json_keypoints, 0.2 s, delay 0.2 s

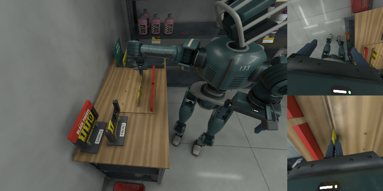R 20 -582 90, -1 -1 -100, 42 -91 0, 4. L 409 78 419, 0 0 -100, 0 -100 0, 110. Base. Camera 772 -80 863, -54 -36 -76, -50 87 -5
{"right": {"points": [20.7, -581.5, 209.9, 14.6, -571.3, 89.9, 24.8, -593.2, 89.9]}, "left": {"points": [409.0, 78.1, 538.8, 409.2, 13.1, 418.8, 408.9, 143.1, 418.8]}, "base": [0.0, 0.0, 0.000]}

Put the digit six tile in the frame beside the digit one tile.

{"right": {"points": [70.4, -572.3, 279.8, 65.3, -563.9, 159.8, 73.8, -582.1, 159.8]}, "left": {"points": [409.2, 78.9, 538.5, 409.4, 13.8, 418.5, 409.1, 143.8, 418.5]}, "base": [0.1, 0.1, 0.000]}
